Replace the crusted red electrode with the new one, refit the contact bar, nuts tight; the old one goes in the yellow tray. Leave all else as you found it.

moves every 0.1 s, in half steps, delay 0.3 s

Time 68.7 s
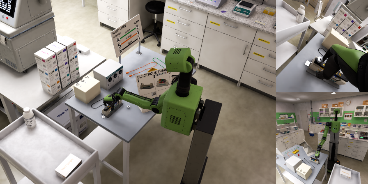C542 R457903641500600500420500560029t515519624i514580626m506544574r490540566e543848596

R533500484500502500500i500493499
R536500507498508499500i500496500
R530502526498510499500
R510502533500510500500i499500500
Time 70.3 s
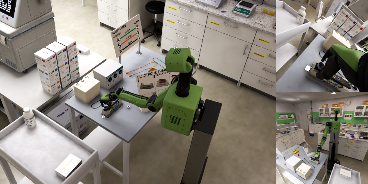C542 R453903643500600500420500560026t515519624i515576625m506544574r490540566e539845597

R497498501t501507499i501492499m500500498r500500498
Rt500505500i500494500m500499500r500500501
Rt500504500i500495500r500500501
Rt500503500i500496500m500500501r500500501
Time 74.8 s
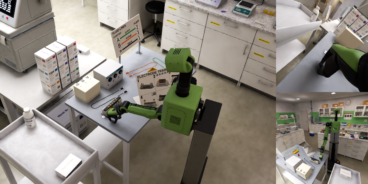C542 R467921625500600500414500550010t516529624i515563625m507545563r490543556e554855585

R499478502t500497500i500503500
R499456502t500496500i500504500
R500436504502502501500t500492500i500509500m500499505r500498504
R500420511504502502500m500499506r500497506
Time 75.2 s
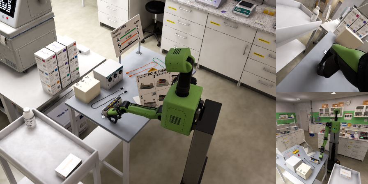C542 R467920625500600500414500550013t516527624i515565626m507545563r490543556e554855585

R500408526507504505500m499500507r500498508
R500406546509508508500t499498500m499500506
R498424571512510507500m500500505r500500504
R495450592514510504500
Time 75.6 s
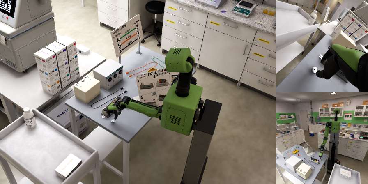C542 R466904627498600502414497551024t516520624i515574625m507544568r490540561e557855587

R491494601509508493500m500500502
R491530596506508487500
R494542574502504486500
R496538549500502489500
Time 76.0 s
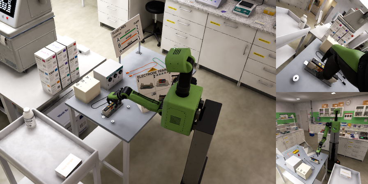C542 R466890641494599510418489556026t515519624i515575625m507544573r490540565e557853595

R500520524501500494500
R503504508
hold
hold
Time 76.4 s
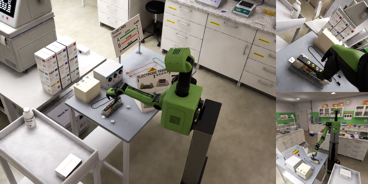C542 R464899658505599512419497559026t515518624i515575625m506544574r490540566e547846604

hold
hold
hold
R500514500
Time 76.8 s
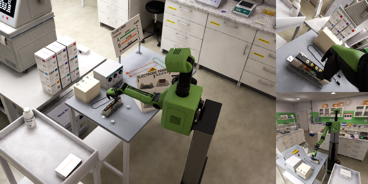C542 R465898658505599513419497559026t515518624i515575625m506544574r490540566e547846604

R497528501499500502500t500505500i500495500
R497532501t500502500i500498500
R497528501t500505499i500495499
R498524499499500502500t500499500i500501500
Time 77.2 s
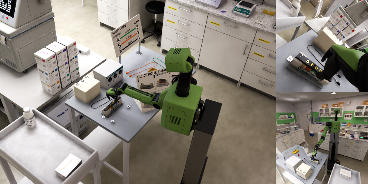C542 R465900658505599513419497559026t515518624i515575625m506544574r490540566e547846604

R500518500
R500510500
hold
hold
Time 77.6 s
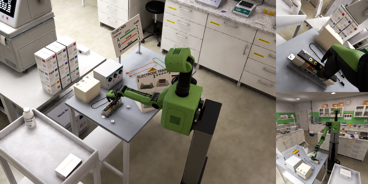C542 R464906659504599512419496559020t515523624i515571625m506544574r490540566e545845604

Rt500503500i499496500
Rt500504500i499495500
Rt500504500i500495500
Rt500504500i500494500
Ri500494500
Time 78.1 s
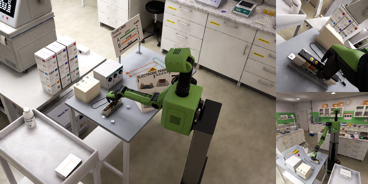C542 R464907659504599512419496559022t515521624i515572626m506544574r490540566e545845604

Rt500503500i500494500
Rt500503500i501494500
Rt500504500i501494500
Rt500504500i500499499
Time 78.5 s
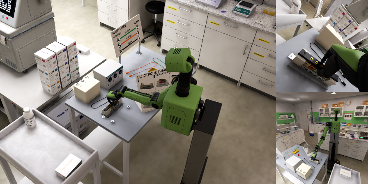C542 R464907659504599512419496559014t515526624i515565626m506544574r490540566e545845604

Rt500502499i501494498
Rt501507498i502489496m500500498r500500498
Rt501512496i503484495m500500497r500500497
R501500498t501513497i502484495m500500497
Rm500500497r500500497
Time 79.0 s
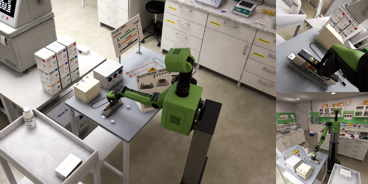C542 R464907659504599512419496559010t515528624i516562626m506544574r490540566e545845604

Rm500500497r500500497
Rm500500497
Rm500500497r500501497
R501498498
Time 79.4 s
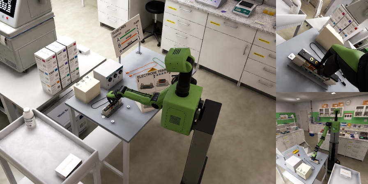C542 R464907659504599512419496559008t515529624i515561626m506544570r490540562e545845604

R501484498m500500497r500501497
R501470498501500498500
R503462499
R501464498m500500497r500501499
